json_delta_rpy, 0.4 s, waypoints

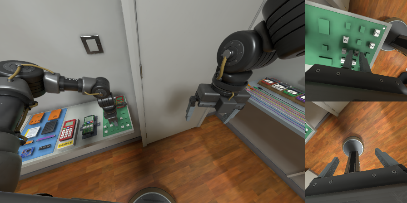R 354 -158 320, 0 0 -100, 0 -100 0, 110. L 507 277 25, 0 0 -100, -91 -41 0, 20. Camera 133 7 594, 72 5 -69, 7 -100 0

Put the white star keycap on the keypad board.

{"right": {"position": {"x": -0.4, "y": -0.5, "z": 0.0}}, "left": {"position": {"x": -0.1, "y": -0.1, "z": 0.4}, "rotation": {"roll": -0.1, "pitch": -0.2, "yaw": 0.4}, "grip": 0.07}}
